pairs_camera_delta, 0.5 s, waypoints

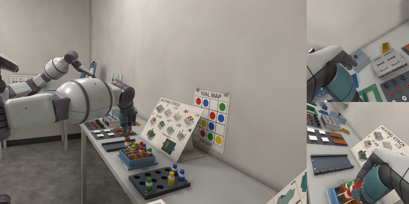R -122 143 977, -5 96 29, 30 -26 92, 3, tips 21 40 153, 24 72 155, 9 55 79. L -513 -118 1593, -5 99 16, -84 4 -55, 119, tips 22 14 152, 30 -130 154, 6 -130 154. Base. Camera 458, 5 -99 -16

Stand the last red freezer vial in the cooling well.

R: position x=-2 y=+26 z=+4 rotation rx=+0.2 ry=+0.0 rz=+0.1 grip=-3 thumb thumb_x=+1 thumb_y=+11 thumb_z=-4 index index_x=+1 index_y=-10 index_z=-4 middle middle_x=+0 middle_y=+0 middle_z=+0 | L: position x=+0 y=+0 z=+0 | base forward=+0 left=+0 turn_left=+0.0
